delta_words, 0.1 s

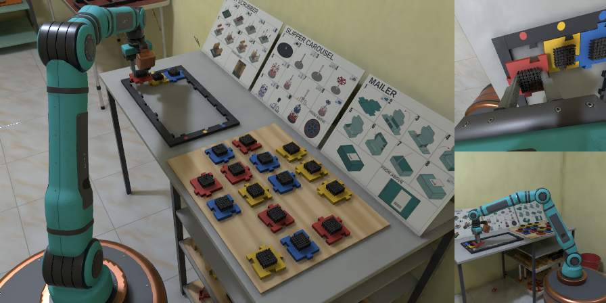R -338 818 1496, 0 100 -1, 86 0 51, 41. Camera 893, 1 63 77, 100 -2 0

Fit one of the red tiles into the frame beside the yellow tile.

R left 7 down 23 away 16 tipaway 0 close 10
